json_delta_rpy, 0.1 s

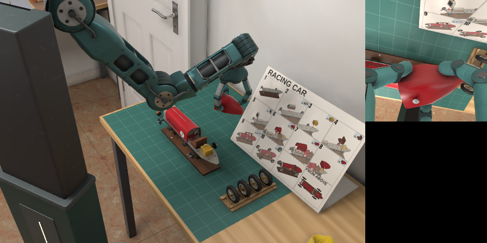R 451 -260 216, 0 0 -100, -72 -69 0, 55, tips 0 -31 151, 26 15 151, -40 23 152. Base. Camera -577 -641 997, 69 37 -62, 47 -88 -2

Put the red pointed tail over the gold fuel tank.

{"arm": {"position": {"x": -14.2, "y": 2.3, "z": -9.9}, "rotation": {"roll": 0.0, "pitch": 0.3, "yaw": -3.2}, "grip": 0.27}}
